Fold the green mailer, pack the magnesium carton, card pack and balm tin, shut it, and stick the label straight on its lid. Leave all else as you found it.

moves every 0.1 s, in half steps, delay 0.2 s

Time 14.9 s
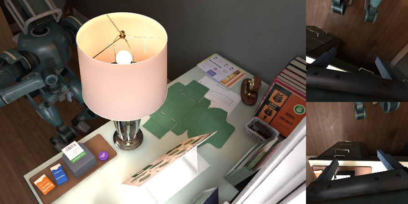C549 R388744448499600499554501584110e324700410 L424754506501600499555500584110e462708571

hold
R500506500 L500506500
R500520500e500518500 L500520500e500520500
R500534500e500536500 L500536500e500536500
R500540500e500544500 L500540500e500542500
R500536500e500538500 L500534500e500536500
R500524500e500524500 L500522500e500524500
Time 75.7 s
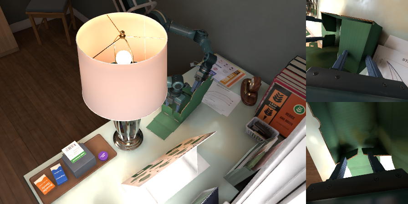C549 R535767473497600503579504438059e462720473 L568768505468586460554552566050e587732602

L497538493511498490489
L499540494505496484500
L498536496499494476490
L500532500498492470490
L498528499499490468490
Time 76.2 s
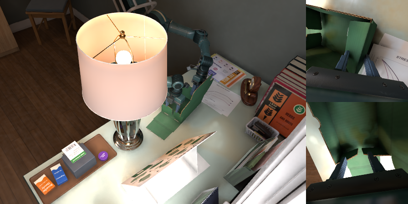C549 R535767473497600503579504438059e462720473 L569774506482593468559537572038e586729599

L500522500499492468490
L498518499500494467490
L502518501500494467490
L503516502499496468490
L505516503499498466490
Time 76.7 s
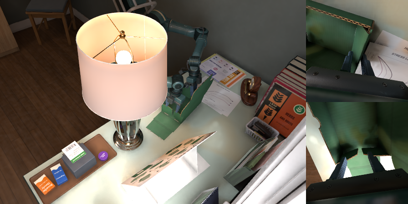C549 R535767473497600503579504438059e462720473 L570776507516593466562517576020e586724597

L505516503497498467500
L505516503500498478500
L506518502500498488495
L506518502502500494500
L504520501502500494500
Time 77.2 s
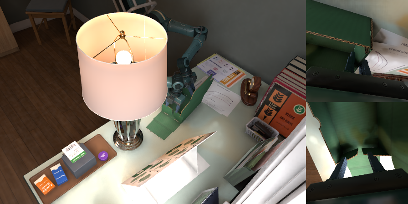C549 R535767473497600503579504438059e462720473 L570776508542583463563502577011e584722594

L504528501
L504538501
L504544501
L504544501
L504544501
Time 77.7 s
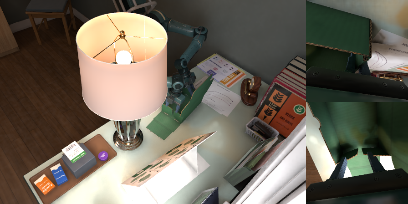C549 R535767473497600503579504438058e462720474 L571779508545581462564501577009e584723593

L504544501504498501500
L504544501
hold
hold
R496522499 L506530499
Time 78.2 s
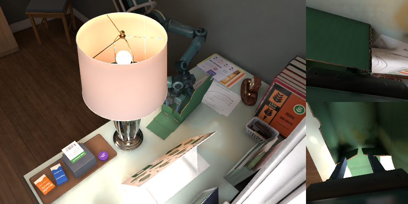C549 R535767473497600503579504438059e462720473 L571781509544582463563501577010e584724593

R494504498 L506522499
R493486500 L506514499
R494470501500498500488 L504508498499500497497
R491460506499492497500 L504504498499500497497
R482460510498484496482 L506502499498498496495
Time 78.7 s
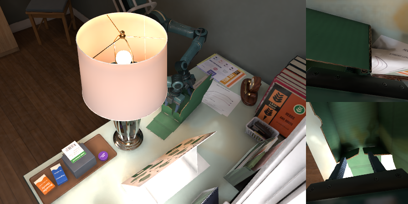C549 R534763473496600503579505439058e461718473 L570781508543583464564500577009e584724593

R476462511496480495500 L506500499
R476466511496478495493 L502498501
R481482511499466497500 L499488502501500498500
R486498510500452500494e488496497 L493476503
R489504510499446502500e489498498 L491472506
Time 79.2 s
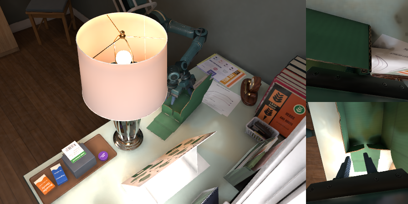C549 R528754476500600500589500454034e454715472 L571781508544582464563500578009e584723593

R489504510499444502495e494500498 L497474515
R489502510502450501500 L520482539
R492500509502456501495 L538490563
R492500509500456500500 L545496574
R490502508500456500495 L543498576
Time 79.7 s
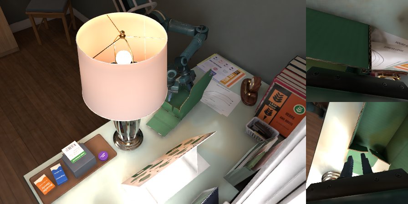C549 R525754478499600500600501502019e452715471 L573774515545582464563499577009e588720602

R491506506499456502500 L537500575500500500500
R491510506499452502496 L530504575500502500500
R491516506500450500500 L522506576
R490522505500450500493 L516508577
R491524503500448500500 L516510577
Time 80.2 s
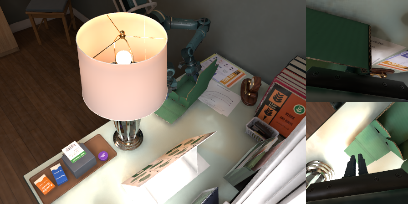C549 R523756480499600499589502545007e450716470 L583774536544582463564500576009e592720626

R492528505501450503500 L513512571
R498546503499468502500 L508522546e495502552
R503562502500488500500 L504530519e499506521
R503554499 L501530506
R503536499500500500500 L500524500
